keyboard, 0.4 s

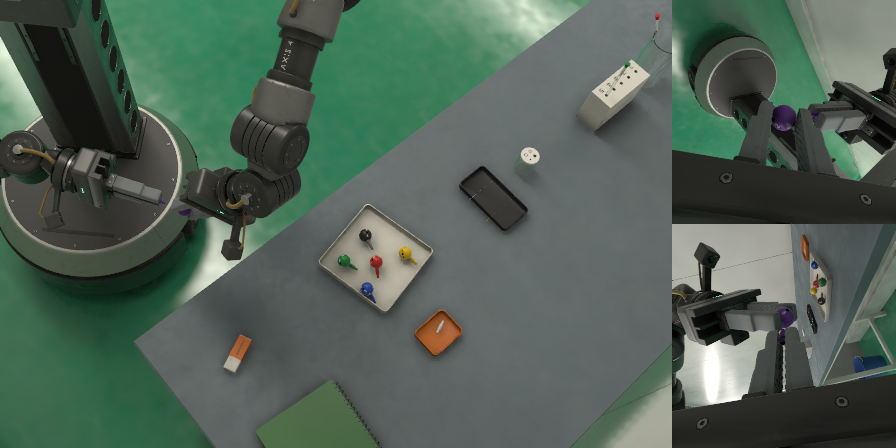R -219 1099 536, 96 11 -25, -11 99 0, 5. L -165 1100 518, -63 76 16, -75 -65 10, 22. Camera 1246, 6 91 41, 100 -7 0

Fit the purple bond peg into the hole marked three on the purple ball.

R> d3 s1 x5 L> r1 k29 e34 j7 x22
